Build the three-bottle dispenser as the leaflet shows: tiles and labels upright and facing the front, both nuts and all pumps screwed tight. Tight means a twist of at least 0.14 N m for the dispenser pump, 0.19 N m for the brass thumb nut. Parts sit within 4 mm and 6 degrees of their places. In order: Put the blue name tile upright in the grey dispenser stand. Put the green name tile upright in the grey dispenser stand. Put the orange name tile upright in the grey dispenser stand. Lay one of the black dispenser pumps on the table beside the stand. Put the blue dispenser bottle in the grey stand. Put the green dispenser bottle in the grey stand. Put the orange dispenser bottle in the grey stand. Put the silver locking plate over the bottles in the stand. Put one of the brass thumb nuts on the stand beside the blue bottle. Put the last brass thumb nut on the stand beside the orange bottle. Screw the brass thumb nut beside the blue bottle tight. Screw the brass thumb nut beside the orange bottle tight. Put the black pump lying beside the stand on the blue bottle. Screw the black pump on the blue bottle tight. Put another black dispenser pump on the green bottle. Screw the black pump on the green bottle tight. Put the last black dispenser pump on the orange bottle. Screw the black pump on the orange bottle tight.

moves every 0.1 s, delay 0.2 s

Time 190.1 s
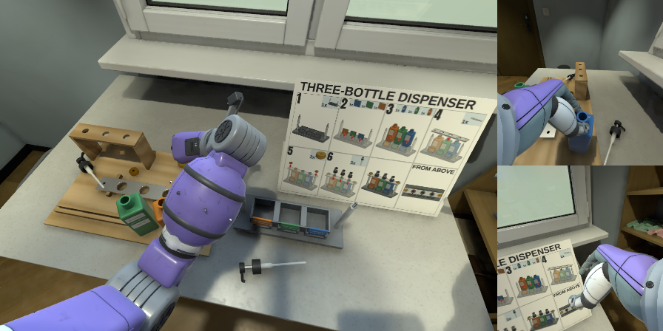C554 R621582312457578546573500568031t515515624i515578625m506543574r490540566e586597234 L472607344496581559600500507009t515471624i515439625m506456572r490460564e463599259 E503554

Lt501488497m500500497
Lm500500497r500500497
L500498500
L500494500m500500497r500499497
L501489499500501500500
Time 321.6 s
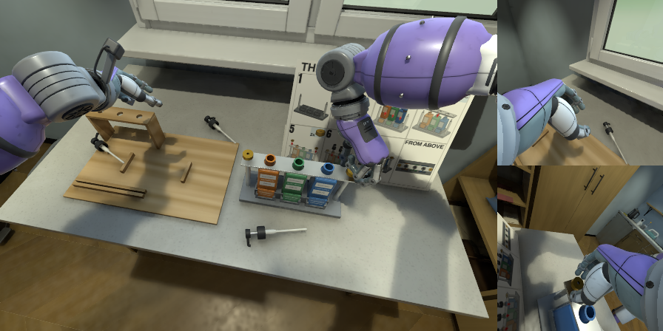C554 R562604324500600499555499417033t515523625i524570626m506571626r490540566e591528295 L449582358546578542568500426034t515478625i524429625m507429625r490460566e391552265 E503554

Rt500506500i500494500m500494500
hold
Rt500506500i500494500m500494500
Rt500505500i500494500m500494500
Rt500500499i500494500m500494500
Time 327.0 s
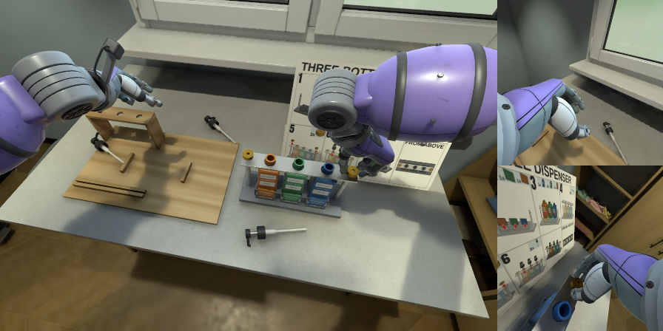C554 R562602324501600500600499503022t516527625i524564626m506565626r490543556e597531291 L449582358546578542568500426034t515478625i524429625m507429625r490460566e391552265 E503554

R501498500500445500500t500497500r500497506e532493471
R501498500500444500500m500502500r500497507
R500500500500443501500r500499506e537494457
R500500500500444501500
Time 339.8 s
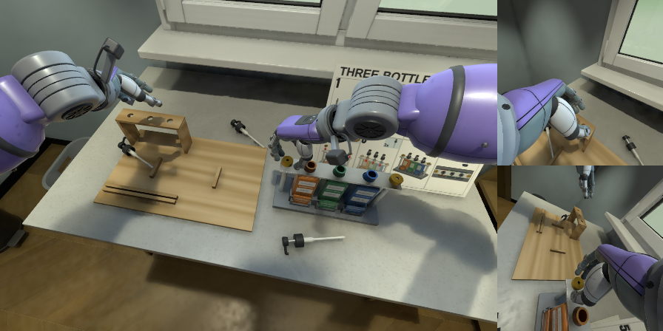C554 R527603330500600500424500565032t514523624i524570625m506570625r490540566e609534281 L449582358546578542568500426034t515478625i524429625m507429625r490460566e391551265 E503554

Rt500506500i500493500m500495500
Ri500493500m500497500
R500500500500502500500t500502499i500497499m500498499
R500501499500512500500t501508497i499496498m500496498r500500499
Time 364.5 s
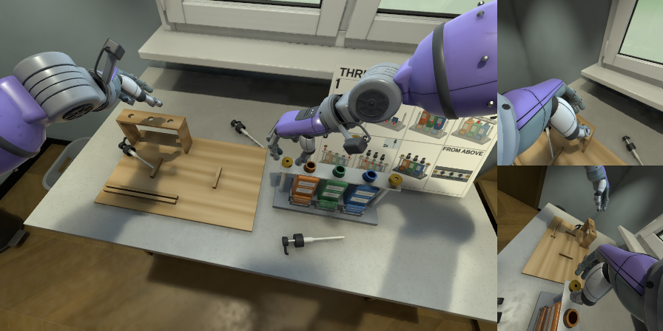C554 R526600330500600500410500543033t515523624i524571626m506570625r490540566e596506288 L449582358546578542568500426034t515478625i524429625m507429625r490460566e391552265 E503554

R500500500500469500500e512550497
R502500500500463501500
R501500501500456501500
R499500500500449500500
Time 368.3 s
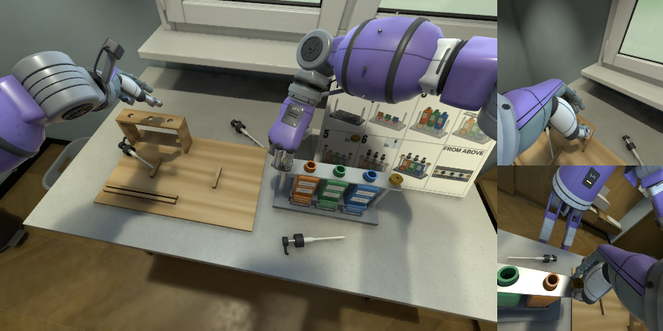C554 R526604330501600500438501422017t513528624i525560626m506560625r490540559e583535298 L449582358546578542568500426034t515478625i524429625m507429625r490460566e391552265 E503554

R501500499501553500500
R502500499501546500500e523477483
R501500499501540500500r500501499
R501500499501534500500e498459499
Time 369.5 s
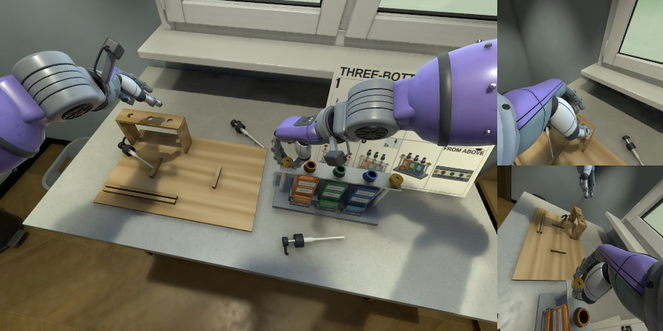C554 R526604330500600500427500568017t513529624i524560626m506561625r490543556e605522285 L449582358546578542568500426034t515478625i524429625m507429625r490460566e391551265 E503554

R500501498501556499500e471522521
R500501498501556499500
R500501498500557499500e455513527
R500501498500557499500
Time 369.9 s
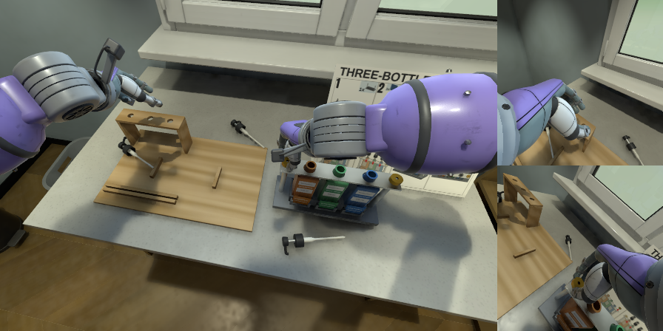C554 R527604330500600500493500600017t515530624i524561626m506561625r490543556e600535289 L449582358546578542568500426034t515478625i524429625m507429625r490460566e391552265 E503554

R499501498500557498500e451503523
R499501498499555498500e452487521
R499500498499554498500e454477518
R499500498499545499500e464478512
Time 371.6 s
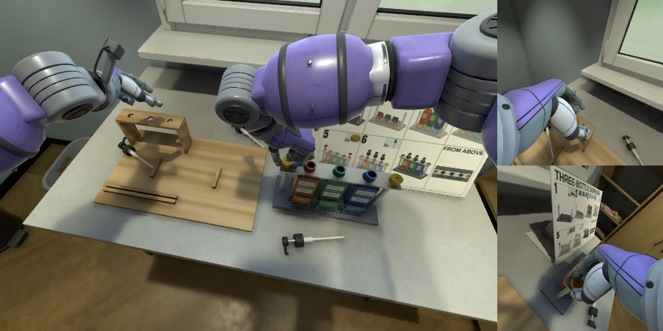C554 R527604330500600500599500511020t516527624i524564627m506562625r490543556e567532304 L449582358546578542568500426034t515478625i524429625m507429625r490460566e391551265 E503554

R500495500500451500500t499497500r500499505e526477493
R500498500500446500500i500504499m501505500r500499506e532480490
R500499500500444500500m501501500r500499506
R500500500499444501500r500499505e543485481
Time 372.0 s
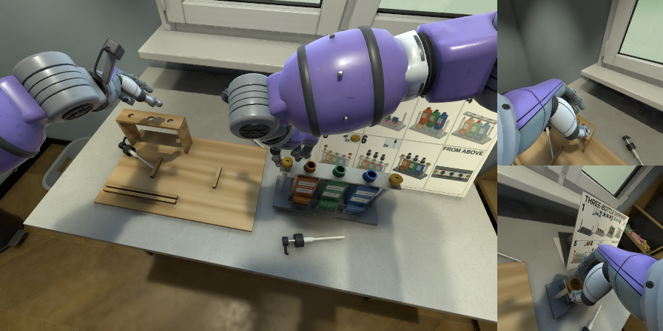C554 R526601330500600500581500559032t516523624i523570626m506569626r490542559e574525302 L449582358546578542568500426034t515478625i524429625m507429625r490460566e391552265 E503554

R501499500499445501500
R501500500500445501500e541487475
R500501499500445501500e537495475
R500500500499443501500
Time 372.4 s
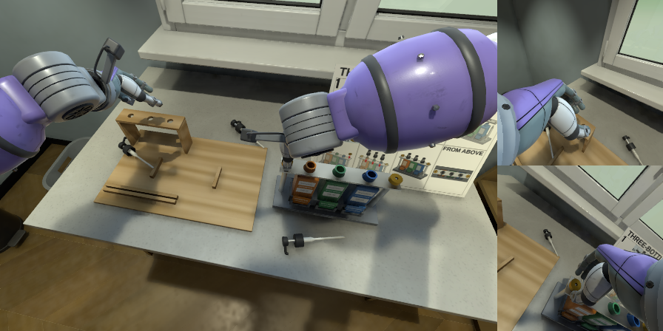C554 R526601330501600499511501599033t515523624i523571625m507571626r490540565e590518295 L449582358546578542568500426034t515478625i524429625m507429625r490460566e391552265 E503554

R501500500499447502500
R500498502500463503500e494472498
R500498503501479502500
R500499502500488501500
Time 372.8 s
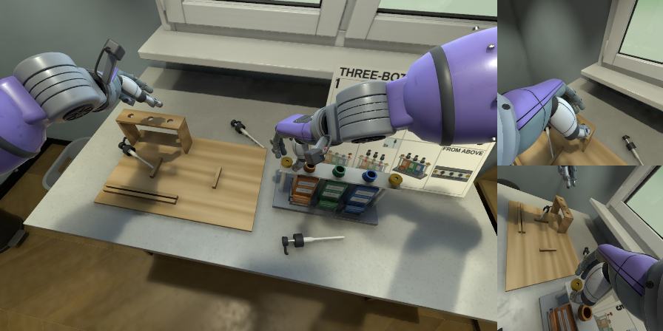C554 R526601329502600498436502576033t515523624i523571625m507571626r490540566e600513287 L449582358546578542568500426034t515478625i524429625m507429625r490460566e391552265 E503554

R501500500499490500500e483481505
R501500501500490500500e486485504
R501500502501489500500
R499500502500489500500e508511500
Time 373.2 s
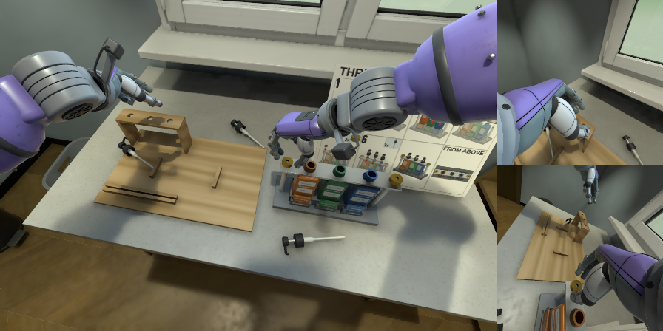C554 R526600329500600499419501558033t515523624i523571625m507571626r490540566e595503288 L449582358546578542568500426034t515478625i524429625m507429625r490460566e391551265 E503554

R499501500499489500500
R500500499500489500500
R501501499500487500500e519533494
R499500500500477500500e517546495
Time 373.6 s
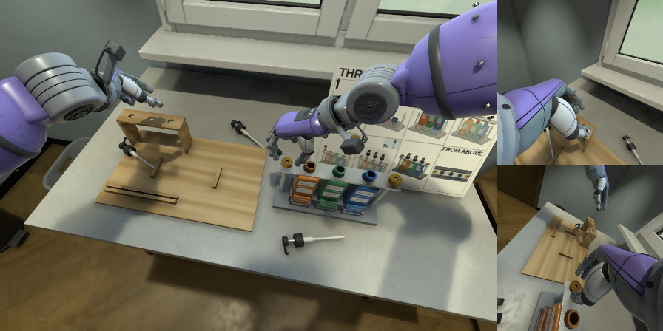C554 R526601330500600499410501544033t515523624i523571625m507571626r490540566e597508289 L449582358546578542568500426034t515478625i524429625m507429625r490460566e391552265 E503554

R501500501500466500500e510554498
R502499501500459501500
R501501500500452501500
R498499500500445501500
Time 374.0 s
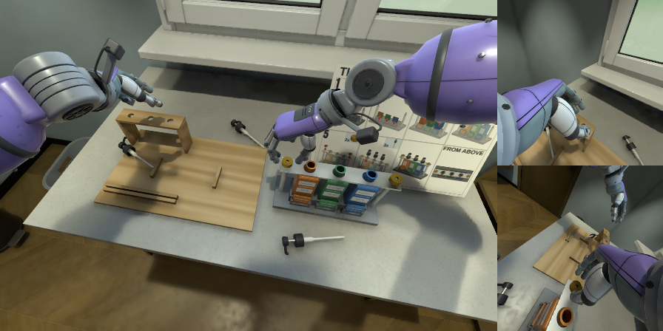C554 R526600330501600499401501513033t515523624i523571625m507571626r490540566e603525287 L449582358546578542568500426034t515478625i524429625m507429625r490460566e391552265 E503554

R498500500500443500500e456511527
R499500500500444500500
R500500500500444500500e450500523
R499500500501444499500e449494520
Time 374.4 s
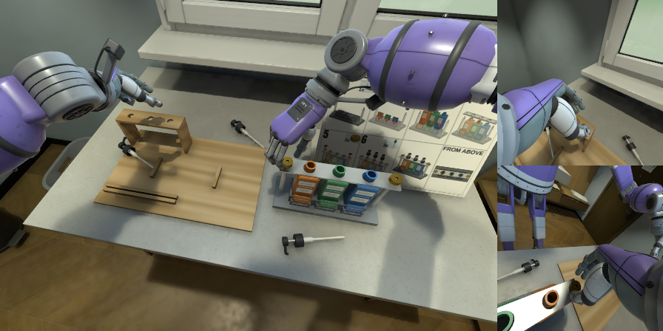C554 R526600330500600499419499441033t515523624i523571625m507571626r490540566e591534295 L449582358546578542568500426034t515478625i524429625m507429625r490460566e391552265 E503554

R499500501501443499500
R500500501501444499500e459492510
R500500501501444499500
R500500502502446499500
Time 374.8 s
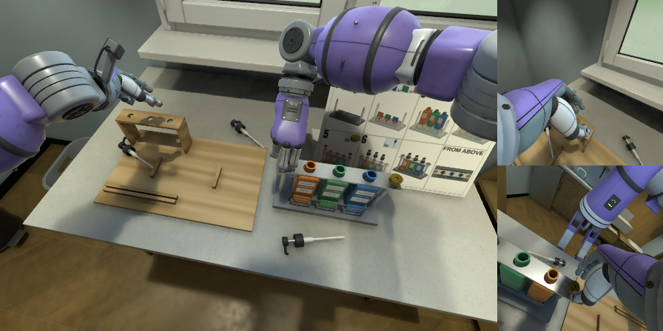C554 R526600330498600499488499401033t515523624i523571625m507571626r490540566e571534302 L449582358546578542568500426034t515478625i524429625m507429625r490460566e391552265 E503554

R500505501502456499500e484493503
R500508501501468499500e489494502
R500508501501483499500
R501506500
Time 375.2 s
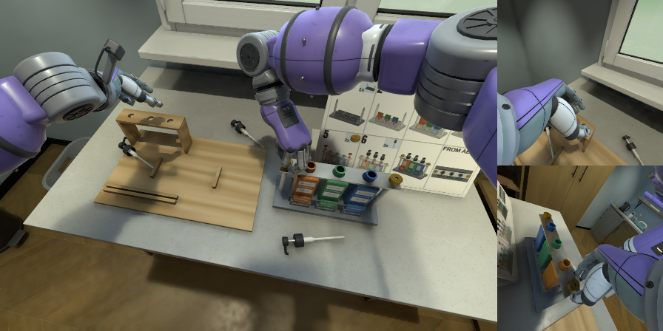C554 R526602330499600499559500419033t515523624i523571625m507571626r490540566e561531304 L449582358546578542568500426034t515478625i524429625m507429625r490460566e391552265 E503554

R500502500
hold
hold
Rt500501500i500499500m500498500
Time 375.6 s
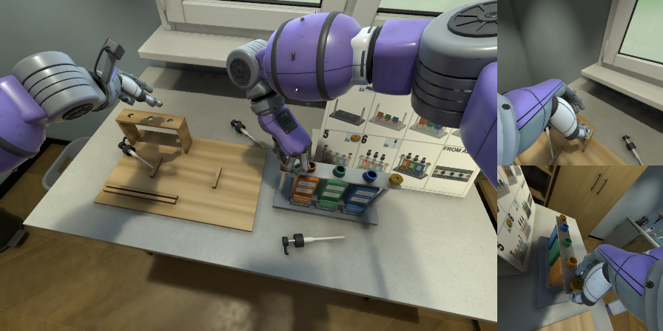C554 R526604330500600499570500429033t515523624i523571625m507571626r490540566e560531305 L449582358546578542568500426034t515478625i524429625m507429625r490460566e391552265 E503554

Rt500505500i500495500m500494500
hold
Rt500504500i500495500m500494500
Rt500504500i500495500m500494500
Rt500504500i500495500m500494500
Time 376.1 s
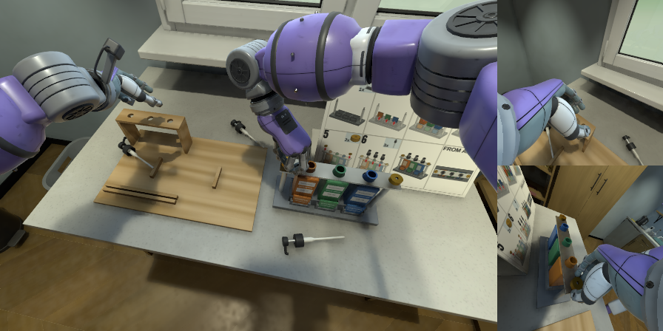C554 R526604330500600500570500429025t515526624i523567625m507566626r490540566e559531305 L449582358546578542568500426034t515478625i524429625m507429625r490460566e391552265 E503554

Rt500499500i500499500m500494500
R500501500500509500500t500503499i500498499m500498499
R500501501500522500500t501510497i499495498m499497497r500500499
R500501501500536500500t501513496i499494498m499496497r500500497
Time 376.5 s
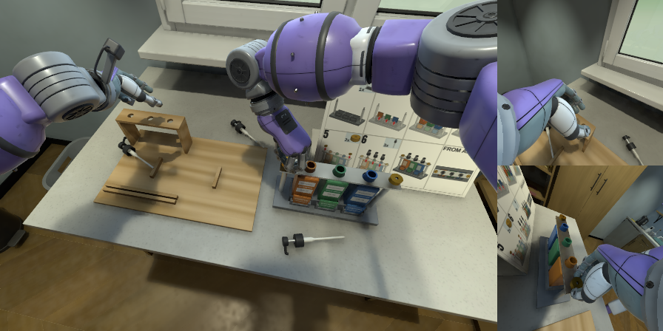C554 R526604330500600500570500429019t515528625i524564626m507560626r490540566e560531305 L449582358546578542568500426034t515478625i524429625m507429625r490460566e391552265 E503554

R501500500500547500500t502510498i499495499e517507497
R501500500500555500500t502510498r500500497
R501500500500557500500t503512497i499495498m500495498r500500497e535504493
R502500500500556500500t504514496i499494498
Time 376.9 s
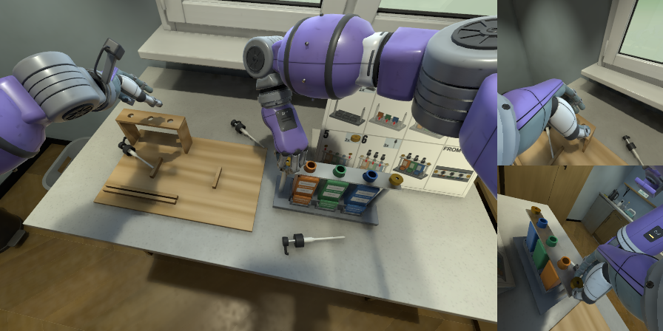C554 R526604330500600500529500404017t514529624i523563625m506560625r490540563e563534304 L449582358546578542568500426034t515478625i524429625m507429625r490460566e391552265 E503554

R501500499500556500500r500500497e547500485
R501500499500557501500
R502500498500557501500r500501497e551495476
R502500498500557501500
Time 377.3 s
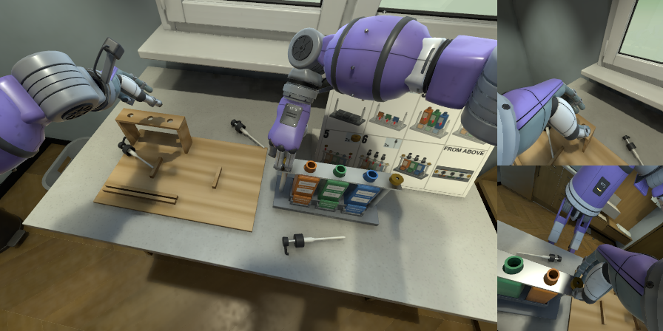C554 R526604330501600501449501414016t513529624i523562625m506560625r490540560e579535300 L449582358546578542568500426034t515478625i524429625m507429625r490460566e391551265 E503554

R501500498500556500500e542486474
R501500497500550501500t505513496m500494497r500501499
R500500497500542501500e520477485
R500500497500536501500e507468494
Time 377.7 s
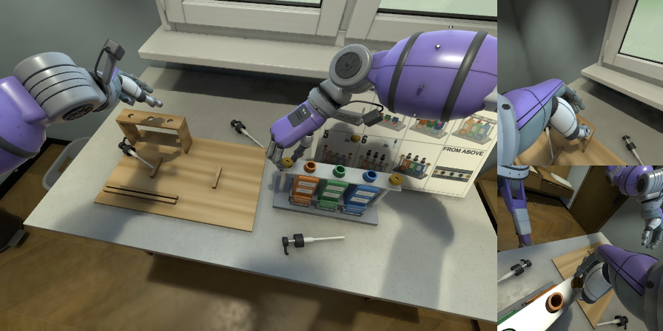C554 R526604331501600501402501479016t513530624i523563625m506560625r490541557e598532290 L449582358546578542568500426034t515478625i524429625m507429625r490460566e391552265 E503554

R500500497500531500500
R500500496500527500500e495469501
R499500496500523500500e499486499
R499500495500521500500e507506495
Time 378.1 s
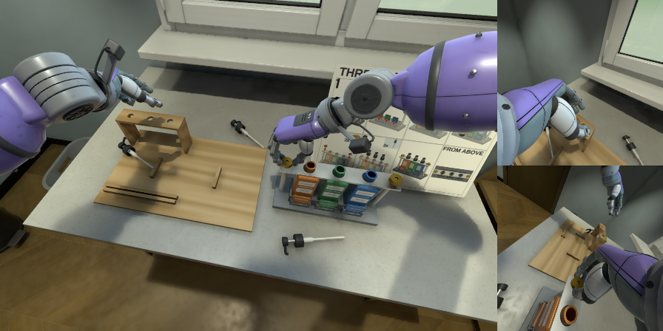C554 R527604331501600500406501534016t514530624i523563625m506560625r490542556e602520287 L449582358546578542568500426034t515478625i524429625m507429625r490460566e391552265 E503554

R498500496500522500500t506513497i499493498m500494498r499501499e513522492
R498501496500527500500e513536491
R498501496500539499500e506542495
R499500497500551500500e494537504
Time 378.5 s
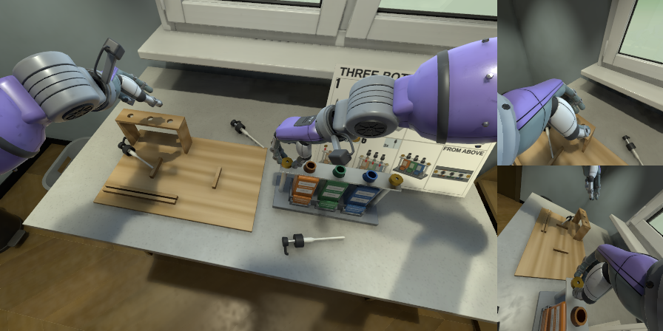C554 R527604330501600500422501563016t513530624i523563625m506560625r490543556e604521285 L449582358546578542568500426034t515478625i524429625m507429625r490460566e391551265 E503554

R498500497501557500500
R497500498501556499500e467521523
R497500498501556499500e458516527
R497500498501555499500e454512526
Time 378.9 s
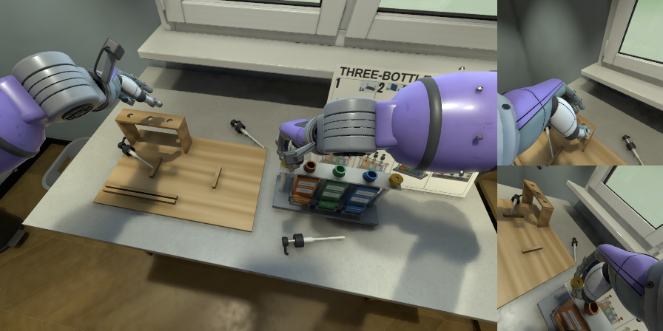C554 R527604330501600499479501598016t515531624i524564625m506561625r489543555e603535287 L449582357546578542568500426034t515478625i524429625m507429625r490460566e391551265 E503554

R497500499501556499500e452513523
R497500499500555499500e452501521
R497500500500555499500e453486520
R498500500500552499500e457477517
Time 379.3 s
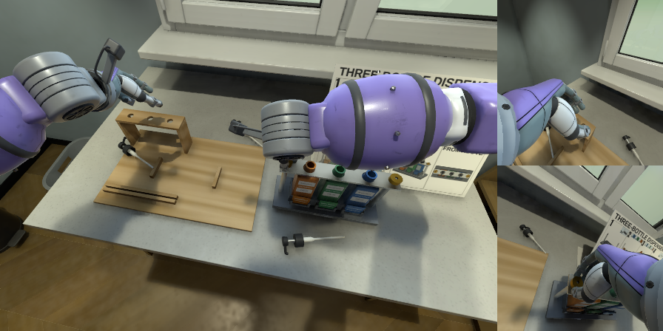C554 R527604330500600500559500581016t515530624i524563625m506560625r489543555e585541297 L449582358546578542568500426034t515478625i524429625m507429625r490460566e391552265 E503554

R498500500500543499500e467478511
R498500501500530499500e478488506
R499500501500515499500
hold
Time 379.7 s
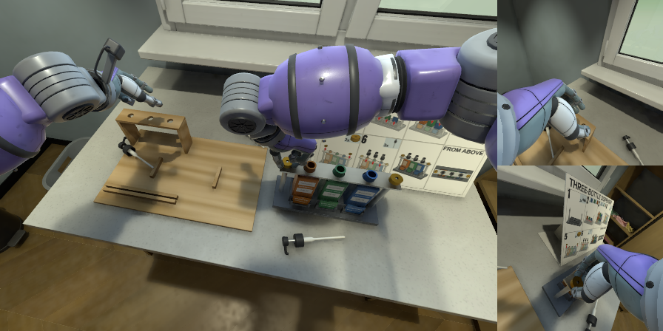C554 R527604330500600500598500521016t516530624i524564625m506560625r489543555e569534303 L449582358546578542568500426034t515478625i524429625m507429625r490460566e391552265 E503554

hold
hold
R499500501500498500500t502508498i499495499m500497499
R499500501500497500500t500501500i500499500m500499500
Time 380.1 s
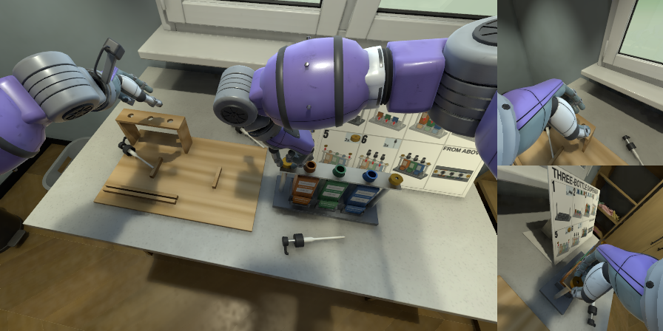C554 R527604330501600499600499507016t516530624i524564625m506560625r489543555e566533304 L449582358546578542568500426034t515478625i524429625m507429625r490460566e391552265 E503554

R500500501500497500500t500499500i500501500m500501500
R500499501500495500500t500498500i500501500m500501500
R499494502500488501500t500498500i500502500m500502500e503483500
R500490503500478501500t500498500i500503500m500503500e508474499
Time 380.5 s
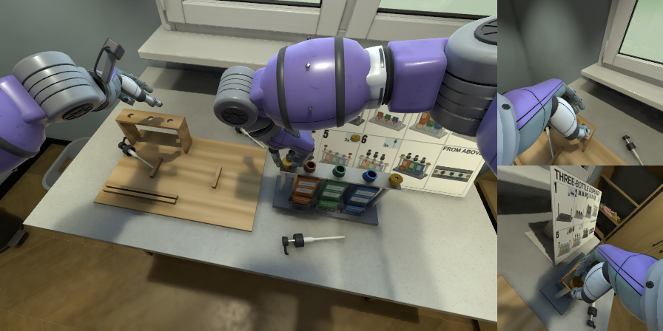C554 R527604330501600499599499510019t515528624i524565626m506561625r489543555e566533304 L449582358546578542568500426034t515478625i524429625m507429625r490460566e391552265 E503554

R500491502500464501500t500495500i500506500m500508500r500499503e516475497
R500495500500452500500t500496500i500504500m500509499r501497506
R501498500500446500500m500505500r501498507
R501499500500445501500r500499506
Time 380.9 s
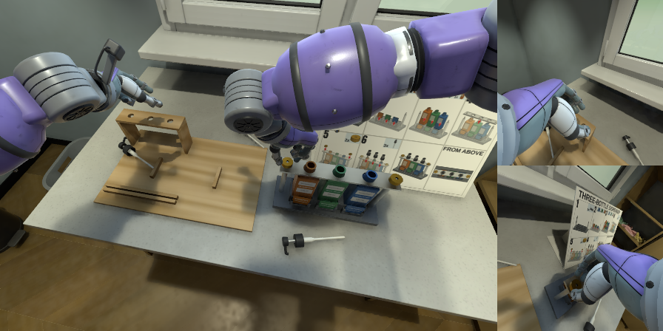C554 R526601331500600499587500549029t515525624i524570626m506567625r489542557e570525303 L449582358546578542568500426034t515478625i524429625m507429625r490460566e391551265 E503554

R500500499500445501500r500500504
R500499500500445501500r500500503e543488478
R500500500500447501500e538487477
R500500500500446501500
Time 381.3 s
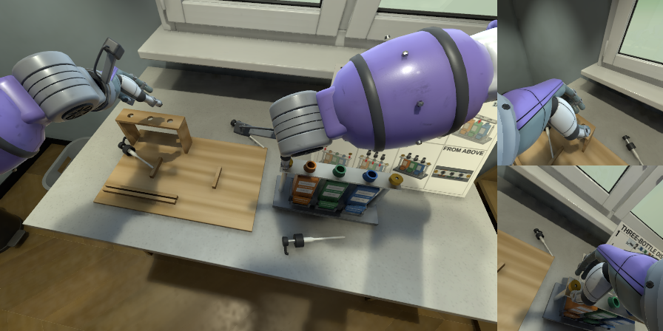C554 R526601330500600499525501597032t515523624i524571626m506570625r490541564e585520298 L449582358546578542568500426034t515478625i524429625m507429625r490460566e391551265 E503554

R501501500500446501500
R501500500500449501500
R500499501500464501500
R500498502500481502500
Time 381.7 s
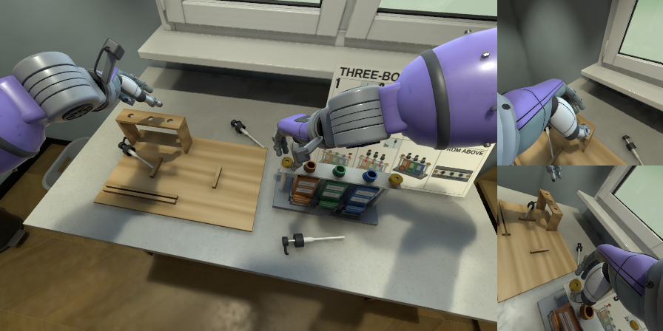C554 R526601330501600499448501585032t515523624i524571626m506570625r490541566e599515289 L449582358546578542568500426034t515478625i524429625m507429625r490460566e391552265 E503554

R500500502500488501500
R501500501500489500500
R500500500500489500500
R500500500499490500500e487488504
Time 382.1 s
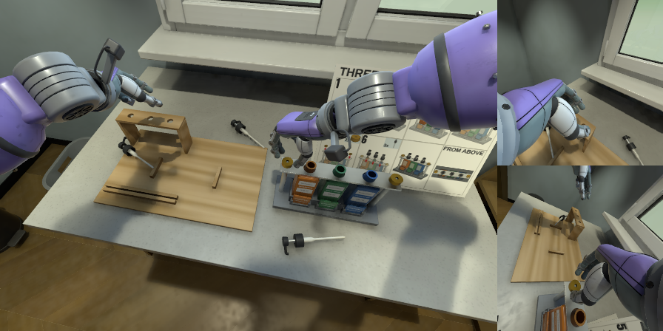C554 R526601330500600500424500565032t515523624i524571626m506570625r490541566e598507288 L449582358546578542568500426034t515478625i524429625m507429625r490460566e391552265 E503554

R500500501500490500500e494496502
R501500502500490500500
R500500501500489500500e514518498
R499501499500486500500
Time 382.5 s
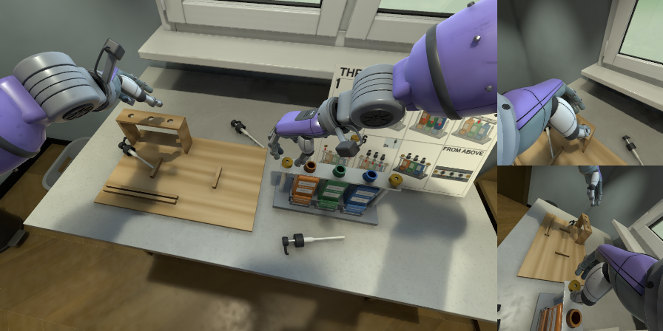C554 R526601331500600500415500553032t515523624i524571626m506570625r490541566e593502289 L449582358546578542568500426034t515478625i524429625m507429625r490460566e391552265 E503554

R499500499500479500500e527550492
R501500500500472500500e523556492
R502500500500469501500e509549497
R501500500500461501500
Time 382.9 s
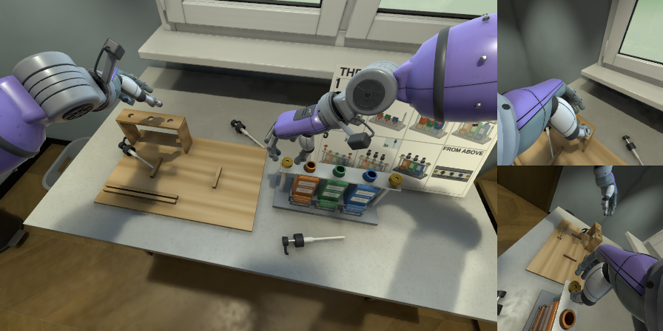C554 R526601331501600500405501530032t515523624i524571626m506570625r490541566e601515287 L449582358546578542568500426034t515478625i524429625m507429625r490460566e391552265 E503554

R500499501501452500500
R499501500500447500500
R499500500500445500500e457509527
R499500500500445500500
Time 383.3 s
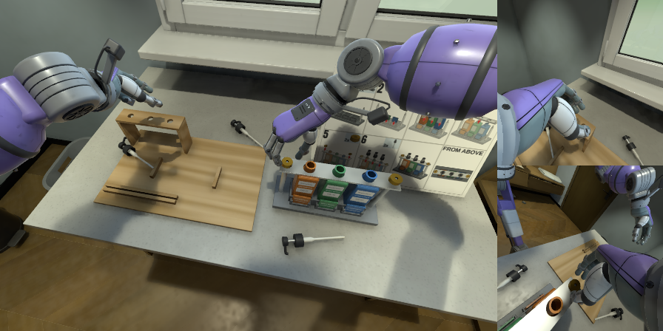C554 R527601331500600500405500469032t515523624i524571626m506570625r490541566e599532290 L449582358546578542568500426034t515478625i524429625m507429625r490460566e391552265 E503554

R499500501501445499500e450500523
R499503500501453499500
R500506501501461499500e464497512
R501509500500476499500e476498507
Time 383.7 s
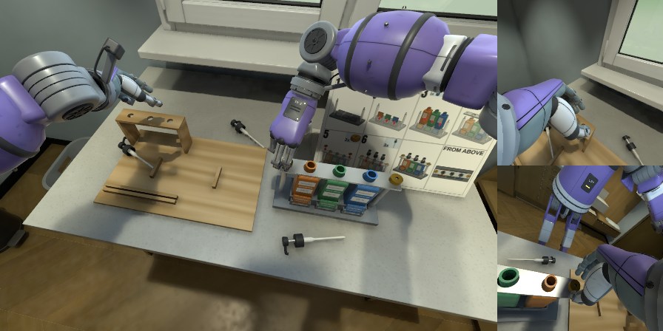C554 R526601330499600500454499411032t515523624i524571626m506570625r490541566e581535299 L449582358546578542568500426034t515478625i524429625m507429625r490460566e391552265 E503554

R500507501501490498500
R500506500
hold
R500500501500500500500
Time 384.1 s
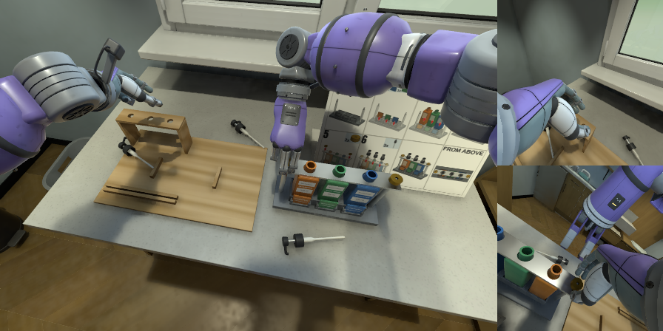C554 R526604330500600500482500402032t515523624i524571626m506570625r490541566e571535302 L449582358546578542568500426034t515478625i524429625m507429625r490460566e391552265 E503554

hold
R500500500
Rt500501500i500498500m500499500
Rt500505500i500494500m500495500
Rm500495500
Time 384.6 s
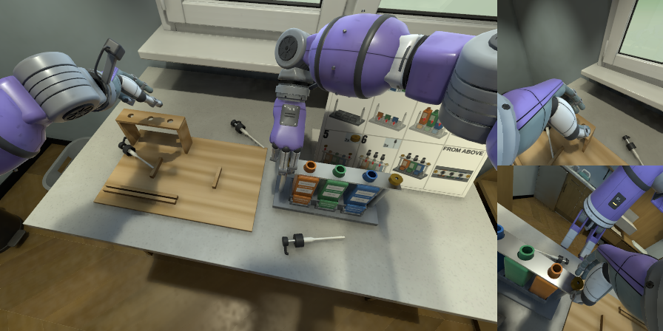C554 R526604331500600500482500402032t515523624i524571626m506570625r490541566e570535303 L449582358546578542568500426034t515478625i524429625m507429625r490460566e391552265 E503554

Rt500504500i500494500m500495500
Rt500504500i500494500m500495500
Rt500499500i500494500m500495500
Ri500499500m500494500
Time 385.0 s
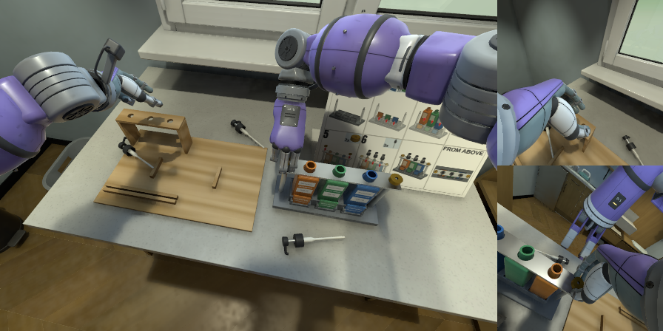C554 R526604331500600500482500402022t515527624i524564626m506565626r490541566e571535302 L449582358546578542568500426034t515478625i524429625m507429625r490460566e391552265 E503554

R500500501500509500500t500505499i499496499m500498499
R500500501500520500500t501512497i499494498m500497498r500500498
R501501501500534500500t501517496i499491497m500494497r500500497
R500500500500545500500t502515496m500493497e540498486
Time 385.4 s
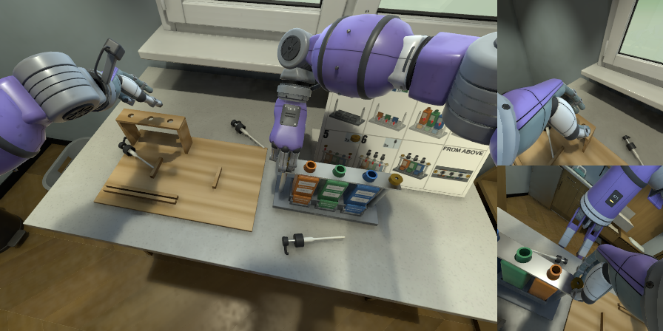C554 R526604331500600500473500404020t515528624i524562626m506563626r490541566e572535302 L449582358546578542568500426034t515478625i524429625m507429625r490460566e391552265 E503554

R500500500501552500500r500500497
R500500500501553501500r500500497e547493477
R500500500500553501500
R501500501500553501500m499493497r500500497e536486477
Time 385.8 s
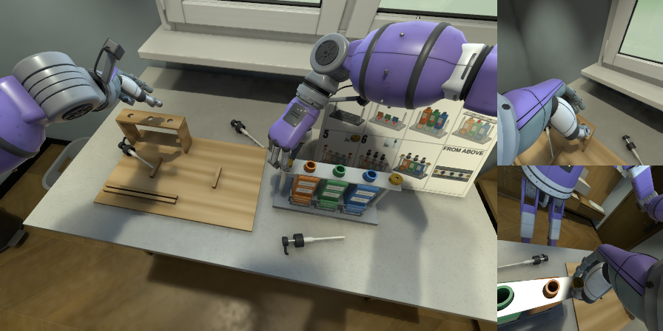C554 R526604331501600501420501440018t515529624i525561626m507563626r490541562e587535297 L449582358546578542568500426034t515478625i524429625m507429625r490460566e391552265 E503554

R500500500500547501500
R500500500501541501500
R500500501501538501500t503514496r500501498e505465495
R500500501500531501500
